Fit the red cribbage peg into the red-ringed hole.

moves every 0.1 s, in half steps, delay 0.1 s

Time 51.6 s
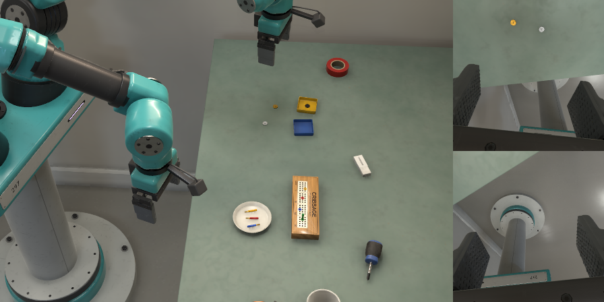C548 R461769459501600500460500408094 L523771571500600500460500408094

hold
R512508507500498503500
R531518519502494504500
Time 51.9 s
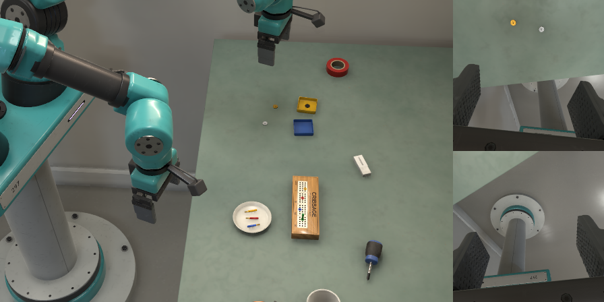C548 R461769459500600500460500408094 L523770571500600500460500408094

R550532534502490507500
R565542543503486510490
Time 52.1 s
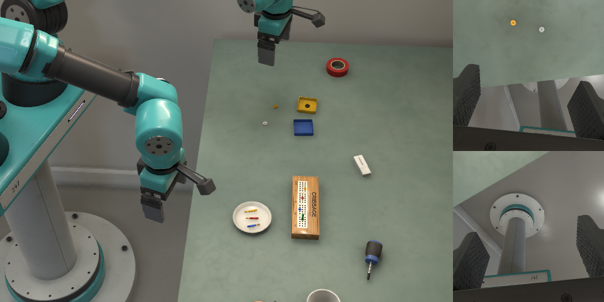C548 R465772462498600501463500407094 L523770571500600500460500408094

R574550548501484511500
R574550548501484511486
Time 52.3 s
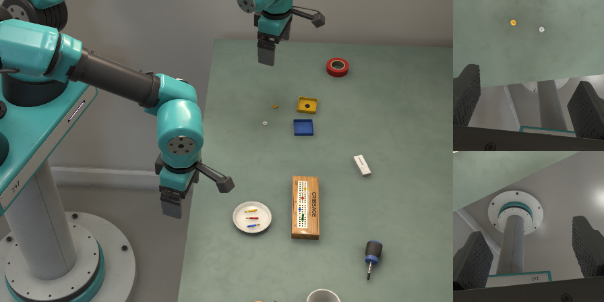C548 R473777467494600501468499405084 L523771571500600500460500408094

R576556549501482511500
R573558547503482510484
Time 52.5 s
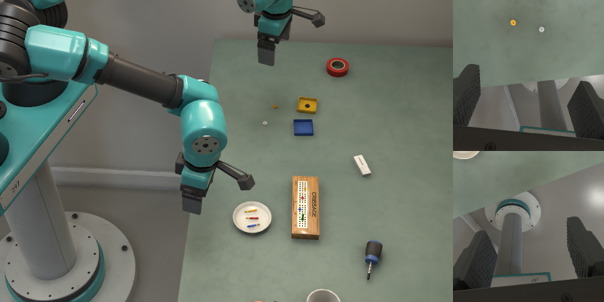C548 R481782473489599501474499403072 L523771571500600500460500408094

R571564546504484511500
R566566542504484511485
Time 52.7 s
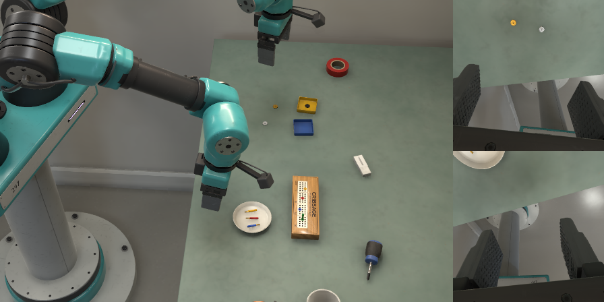C548 R489789478485599502481499402059 L523771571500600500460500408094

R562572541501484511500
R554576535501484511494
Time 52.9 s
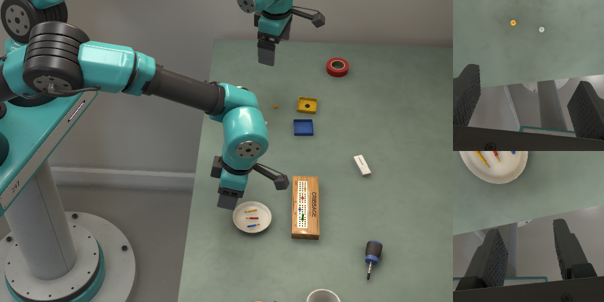C548 R497796482481598502487499401048 L523771571500600500460500408094

R537570521501488508500
R520560510502490507500
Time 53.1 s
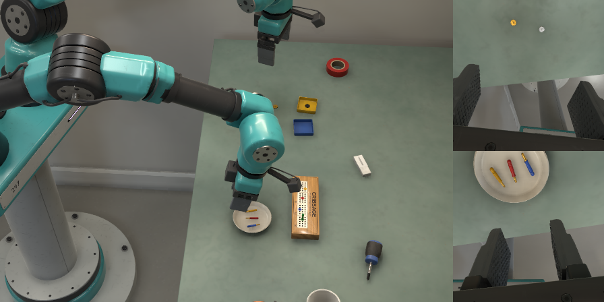C548 R502805486476597501493499400045 L523771571500600500460500408094

R509540505
R503518502
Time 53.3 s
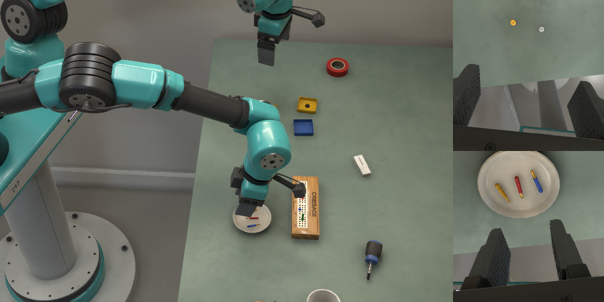C548 R504811487474596501496500400045 L524771571500600500460500408094

hold
hold
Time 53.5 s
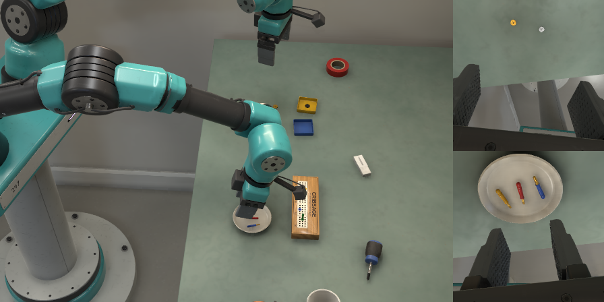C548 R504812487474597501496500400045 L523771571500600500460500408094

R500500500500498500488
R500510500
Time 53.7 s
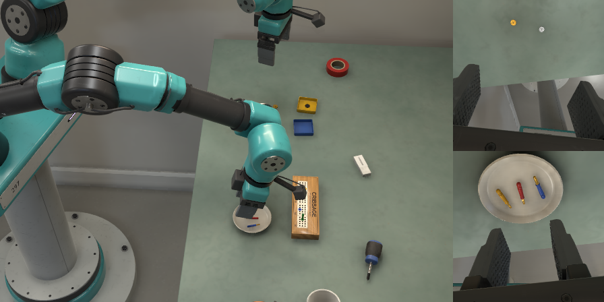C548 R504811487474597501496500400044 L523771571500600500460500408094

R502520501500500500482
R502522501500502500500
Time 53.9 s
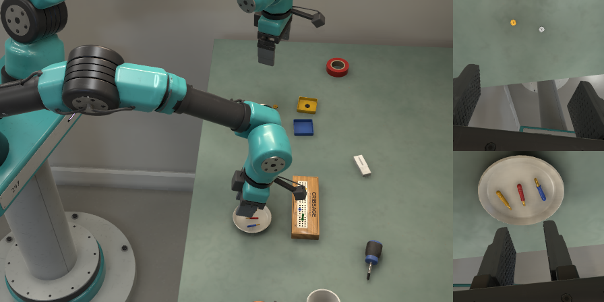C548 R504813487474597501497500400028 L523771571500600500460500408094

R500522503500502500487
R500524503
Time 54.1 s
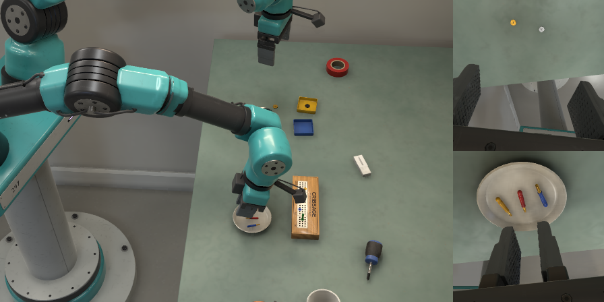C548 R504815487474597501496500400018 L523771571500600500460500408094

R502524501
R500522500
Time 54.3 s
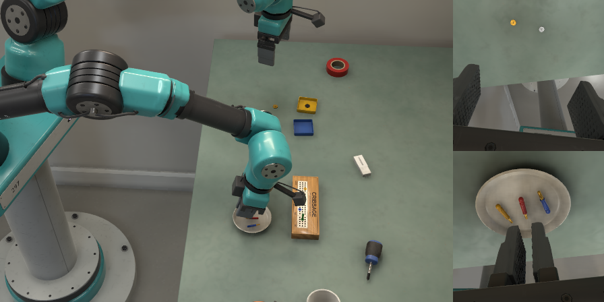C548 R504818488474597501496500400011 L523771571500600500460500408094

R500520500
R500516500
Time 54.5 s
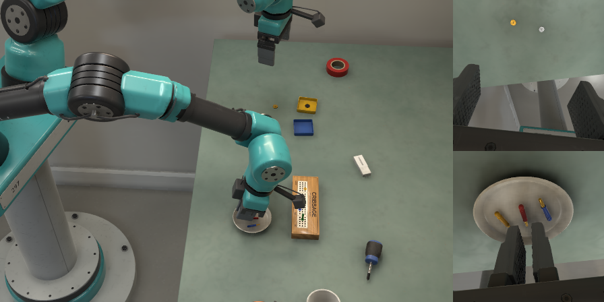C548 R504820487474596501496500400011 L523771571500600500460500408094

R500512500
R500508500
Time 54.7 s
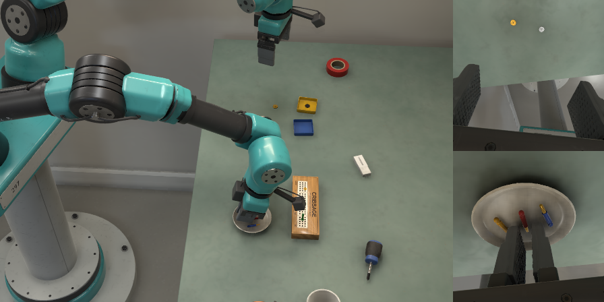C548 R504822487474597501496500400011 L523771571500600500460500408094

hold
hold
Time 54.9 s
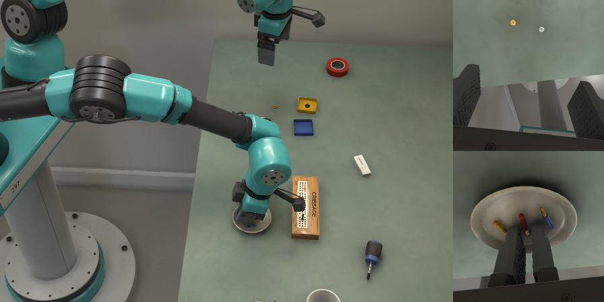C548 R504823487474597501496500400011 L523771571500600500460500408094

R500500500500500500489
hold
hold
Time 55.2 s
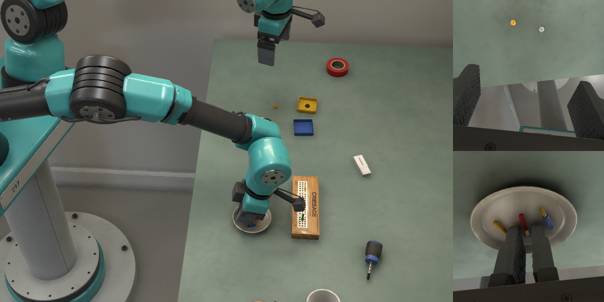C548 R504823487474597501496500400008 L523771571500600500460500408094

hold
R500498500
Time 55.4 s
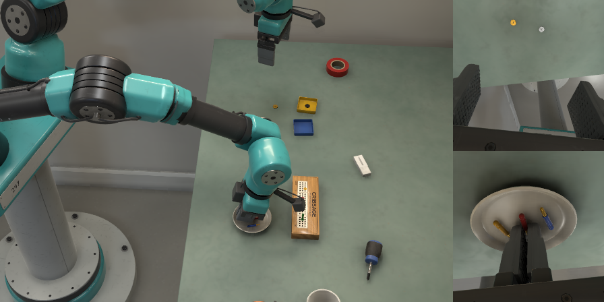C548 R504823487474597501496500400004 L523771571500600500460500408094

R500486500
R500474500501498498500 L501500496
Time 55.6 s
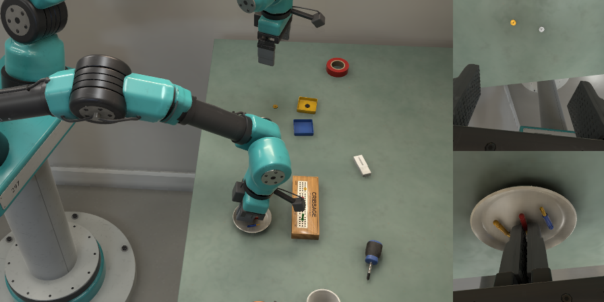C548 R504822487474597501496500400003 L523771571500600500460500408094

R500468500502496497500 L504506472492506501500
R501468498507494495500 L507510449483514502500
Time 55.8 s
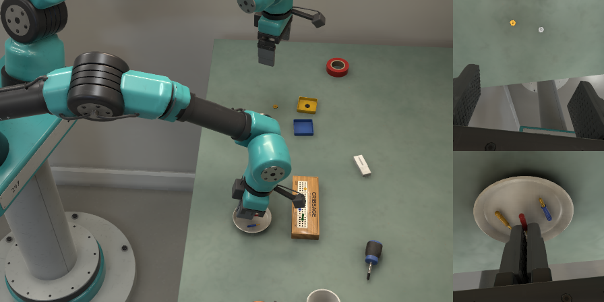C548 R504819487475597501497500400003 L524771570500600499460499409094

R503470500513490487500 L510512439478520503500
R503472500519486482500 L511510437475522503500
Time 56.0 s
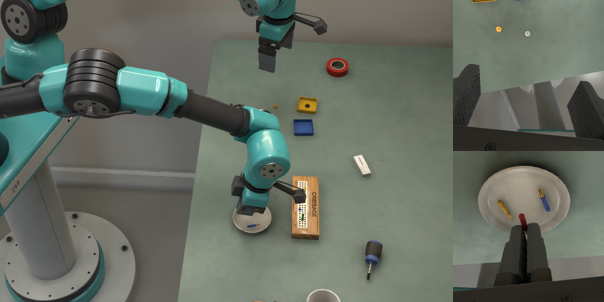C548 R504816487477597504500504400003 L524772564498600492454492412094

R506470499522482482500 L509510436472524503500
R507472498522482482500 L507512437472524503494
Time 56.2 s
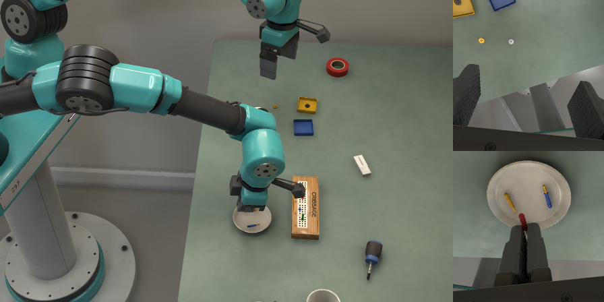C548 R505812487484598510506511401003 L526773557496598482447483417094

R508474499522482479500 L507512437472524503500
R508474499522482479500 L507510437472524503488
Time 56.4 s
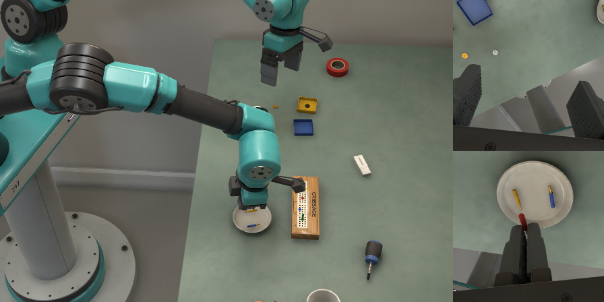C548 R505809487490598517514518403003 L526774550493596473440474425088

R510474503522482482500 L507508439472524503500
R513474503522482482500 L507510439472524503491
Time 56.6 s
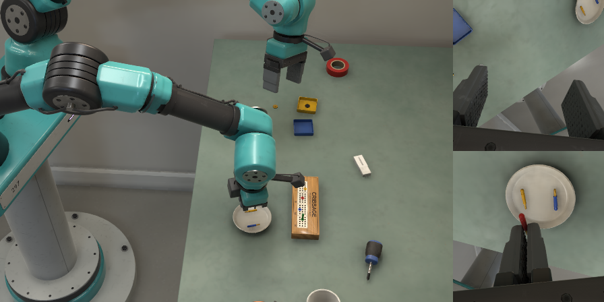C548 R506807487496597524523524406003 L527775543489593464434466434080

R513474503523482480500 L505510438472524503500
R513476503523482480500 L504510440472522503492
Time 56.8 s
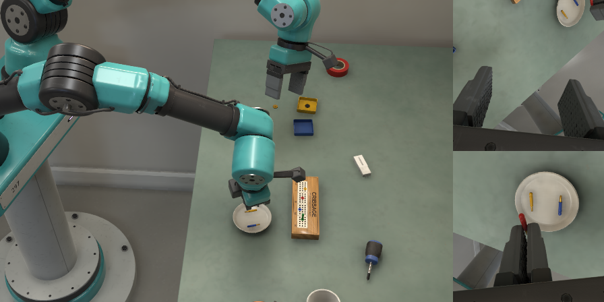C548 R508804488501595532531530410003 L528777536484588456428458444071

R515476504522482482500 L503510441472522503500
R518478504520482480500 L504510440471524505492
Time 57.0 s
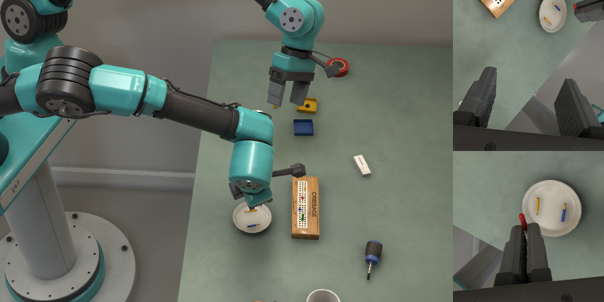C548 R509801488505591540540535415003 L528778530478583448425452455063

R519478505522482479500 L503508438471524505500
R518478506523482480500 L501510440472524503492
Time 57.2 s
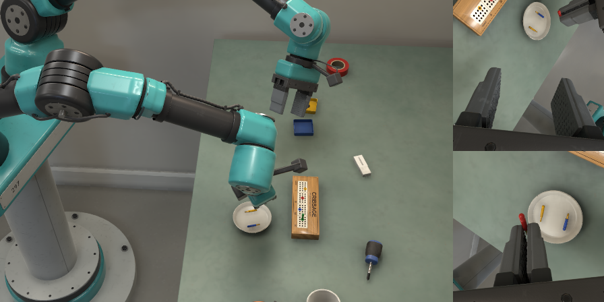C548 R511799489509588547549538421003 L528779523472576442422447468055

R519478508522484482500 L500510442472522503500
R519480508522484482500 L500510442472522503491
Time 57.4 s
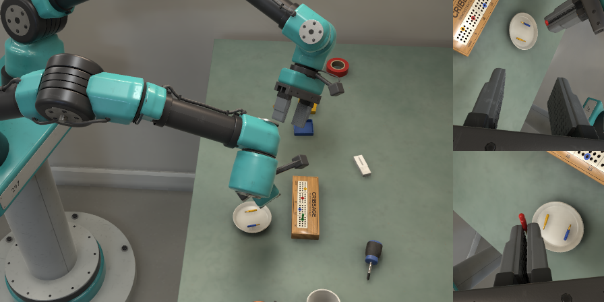C548 R513796489512582555557540428003 L528780516466570437420443481047

R522480507523482480500 L497508439473522502500
R522480507520482480500 L494508439478520503497
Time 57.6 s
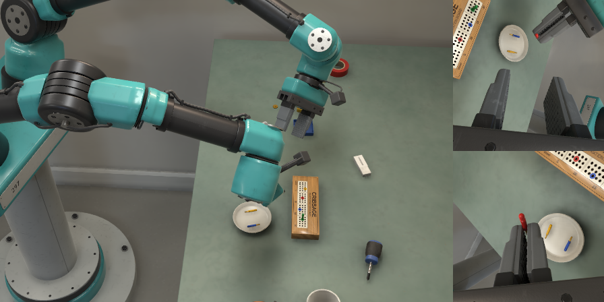C548 R516794490514577563564542435003 L528781510459563433420441493038

R522482507517486485500 L494508442485512503500
R517484508513490490500 L494508452493504502500
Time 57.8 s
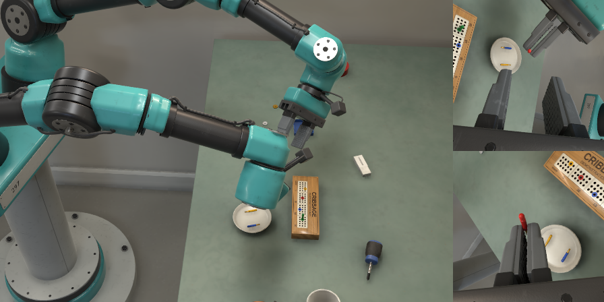C548 R518792491514571569571541443003 L528782503454557432420440504036

R509490505 L495504471
hold
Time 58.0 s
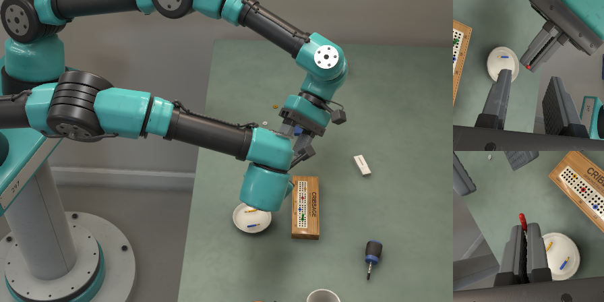C548 R520790492514568572574541447003 L527782498453556431421440505036

hold
hold
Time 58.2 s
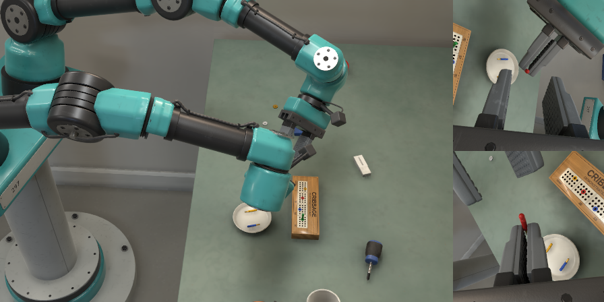C548 R520790492514567572574541447003 L527782498453556431421440505036

R500500500 L501502486500500497494
L498504473500500497483
